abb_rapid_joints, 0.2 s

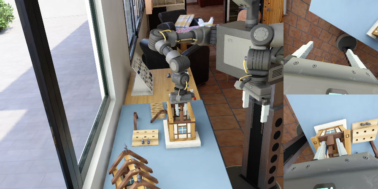R joints 98 11 -112 110 -68 0 -54, 448 -89 211, 0 0 -100, 88 -47 0, 34. L joints 143 51 -133 115 -78 29 131, 441 400 433, 0 0 -100, -26 -97 0, 110. Torso joints 818. Base. Camera 1201 1052 978, -38 -82 -42, -89 45 -10
T_ROB_R: MoveAbsJ [98.0,11.2,-112.3,110.4,-68.0,0.3,-54.4], vmax, fine, tool0;
T_ROB_R: g_MoveTo 34.0;
T_ROB_L: MoveAbsJ [143.1,50.7,-132.9,115.5,-78.3,28.7,130.5], vmax, fine, tool0;
T_ROB_L: g_MoveTo 110.0;
Set_torso [817.9];
Set_base [0.0,0.0,0.0];

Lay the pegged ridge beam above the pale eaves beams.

T_ROB_R: MoveAbsJ [98.7,11.3,-111.8,110.9,-68.4,0.9,-54.0], vmax, fine, tool0;
T_ROB_L: MoveAbsJ [143.2,50.7,-132.9,115.5,-78.3,28.7,130.5], vmax, fine, tool0;
Set_base [-0.1,0.0,0.0];
